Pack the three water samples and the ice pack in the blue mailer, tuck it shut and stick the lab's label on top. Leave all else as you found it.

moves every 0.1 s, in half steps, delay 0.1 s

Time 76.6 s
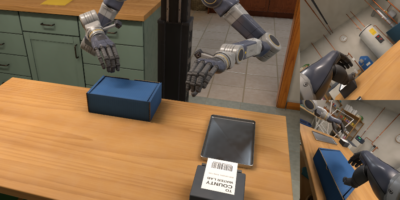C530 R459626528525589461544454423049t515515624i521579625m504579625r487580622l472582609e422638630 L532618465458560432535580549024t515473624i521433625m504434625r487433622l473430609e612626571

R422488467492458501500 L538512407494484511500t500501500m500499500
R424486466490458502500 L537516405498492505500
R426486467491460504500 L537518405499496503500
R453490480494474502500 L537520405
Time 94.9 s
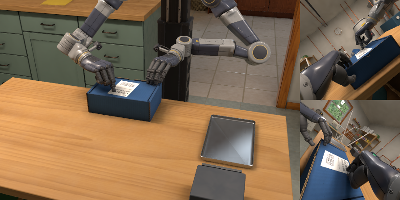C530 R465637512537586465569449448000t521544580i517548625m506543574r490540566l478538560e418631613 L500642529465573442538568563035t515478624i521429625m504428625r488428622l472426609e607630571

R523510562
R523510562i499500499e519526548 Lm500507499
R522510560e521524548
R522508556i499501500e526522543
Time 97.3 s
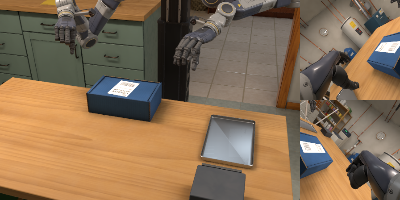C530 R425613537502587450524451416000t521543580i518545623m506543574r490540566l478538560e419634640 L528613507472586458565549559080t515501624i521406625m504405625r488405621l473406607e633569570

hold
R501498502 L501500504
hold
Rt500501502i499504501m500500501
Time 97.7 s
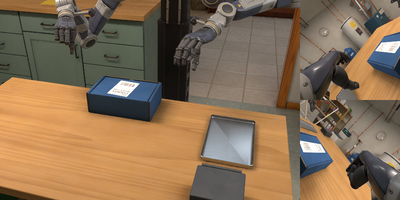C530 R425613537502587450524451416000t521543580i518545623m506543574r490540566l478538560e418634640 L528613508472586458564549559080t515501624i521406625m504405625r488405621l473406607e633569570

Rt499500515i498518505m499501512r500499505l500500501
Rt497484537i498537506m498514535r500501524l501497514
Rt495456541i502552501m498537546r498527550l498510539
Rt495446527i501543497m499558537r498554550l495543547
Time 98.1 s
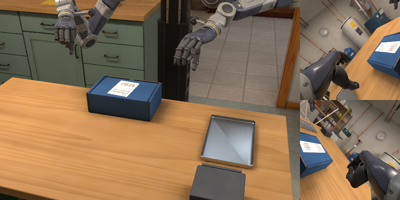C530 R425613537502587450524451416022t518530615i516578629m505555609r489541593l479535576e418634640 L528613508472586458564549559080t515501624i521406625m504405625r488405621l473406607e633569570

Rt497460508i503527495m499551517r498564529l493566528
Rt499481498i503511497m500526502r500537508l496550507
Rt500494498m500510499r500518498l500525494
Rr500508498l500510495
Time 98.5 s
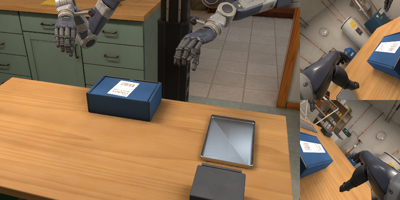C530 R425613537502587450524451416096t515489623i520603625m504603625r488600623l472598606e418634640 L528613508472586458564549559080t515501624i521406625m504405625r488405621l473406607e633569570

Rm500503500
hold
Rr500501500
hold
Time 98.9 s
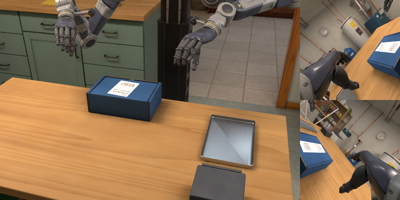C530 R425613537502587450524451416096t515488623i521603625m504606625r487607621l472604602e418634640 L528613508472586458564549559080t515501624i521406625m504405625r488405621l473406607e633569570

hold
hold
hold
hold
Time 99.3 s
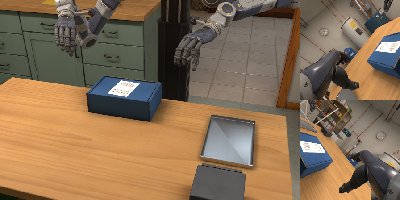C530 R425613537502587450524451416096t515488623i521603625m504606625r487607621l472604602e418634640 L528613508472586458564549559080t515501624i521406625m504405625r488405621l473406607e633569570

hold
hold
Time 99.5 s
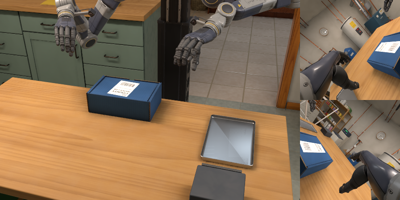C530 R425613537502587450524451416096t515488623i521603625m504606625r487607621l472604602e418634640 L528613508472586458564549559080t515501624i521406625m504405625r488405621l473406607e633569570

hold
hold
hold
hold
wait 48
done
